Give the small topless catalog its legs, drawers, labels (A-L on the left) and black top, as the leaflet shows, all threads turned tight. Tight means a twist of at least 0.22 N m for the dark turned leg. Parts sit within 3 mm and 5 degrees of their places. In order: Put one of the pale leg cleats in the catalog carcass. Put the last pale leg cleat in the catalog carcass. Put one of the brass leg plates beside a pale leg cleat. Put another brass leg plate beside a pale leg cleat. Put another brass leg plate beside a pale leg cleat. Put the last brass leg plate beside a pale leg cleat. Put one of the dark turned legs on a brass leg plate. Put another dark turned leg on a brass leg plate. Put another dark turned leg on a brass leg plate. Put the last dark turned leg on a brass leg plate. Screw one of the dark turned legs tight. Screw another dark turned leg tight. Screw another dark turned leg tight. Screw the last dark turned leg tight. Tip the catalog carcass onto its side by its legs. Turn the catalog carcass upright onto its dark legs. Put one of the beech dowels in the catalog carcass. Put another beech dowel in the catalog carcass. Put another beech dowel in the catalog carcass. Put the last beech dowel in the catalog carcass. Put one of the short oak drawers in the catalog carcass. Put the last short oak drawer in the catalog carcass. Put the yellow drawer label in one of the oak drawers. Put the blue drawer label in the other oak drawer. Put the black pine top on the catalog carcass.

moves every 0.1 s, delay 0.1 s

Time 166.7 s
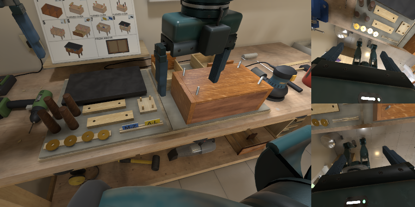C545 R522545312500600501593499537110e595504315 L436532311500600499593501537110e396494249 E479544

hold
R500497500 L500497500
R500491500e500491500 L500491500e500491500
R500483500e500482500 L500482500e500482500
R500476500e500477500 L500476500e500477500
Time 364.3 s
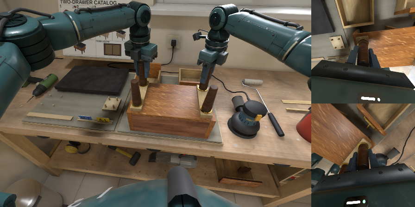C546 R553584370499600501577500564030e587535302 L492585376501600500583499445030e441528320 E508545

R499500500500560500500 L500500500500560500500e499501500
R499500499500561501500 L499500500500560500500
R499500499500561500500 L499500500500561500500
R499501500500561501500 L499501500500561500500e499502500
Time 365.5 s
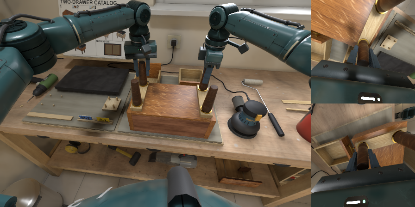C545 R552583370499600502470502405031e587534302 L492584376501600501400501502030e440531320 E508545

R501502499499522500500 L500502499499522501500
R500502499499511500500 L500502500499513500500
R501502499499506500500 L500502500500507500500
R500502499499504500500
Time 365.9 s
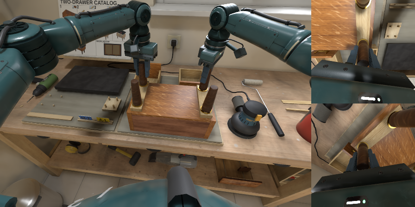C546 R552583370498600502439501421030e587534302 L492584376501600500407501536030e441532320 E508545

hold
hold
R500502499500497500517 L500502500500499500516
R500502499500491500500 L500503500500496500500
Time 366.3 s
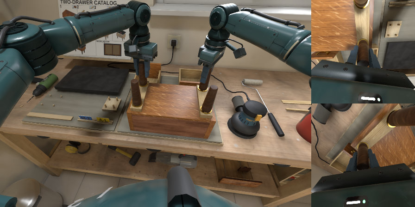C546 R552584370499600502438501422029e587534302 L492584376501600500408501538030e440532320 E508545

R501502500500482500500 L500502500500491500500
R501501500500472500500 L500501500500487500500e502496501
R500502500500459500500e499498501 L500501500500481500500
R500502500500450500500 L500501500500475500500
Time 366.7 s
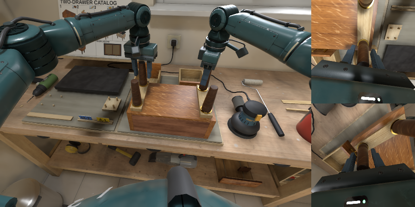C546 R553584370499600502460501408046e588535302 L492585376501600500404501527046e440531320 E508545

R500502500500446499500 L500502500500472500500
R500502500500444499500 L500503500500472500500
R500502500500444500500e499499501 L500503500500472500500
R500503500500444500500 L500503500500472500500
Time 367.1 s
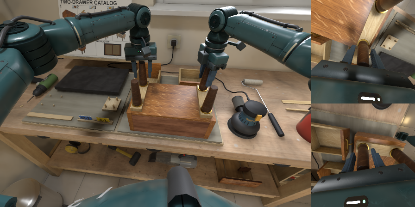C546 R553585370499600502535502406046e587535302 L492586376501600500401501489046e440532320 E508545

R500502500500444500500 L500502500500472500500
R500503500500444500500 L500502500500472500500
R500503500500445500500 L500502500500472500500e500499500
R500503500500445500500 L500503500500472500500
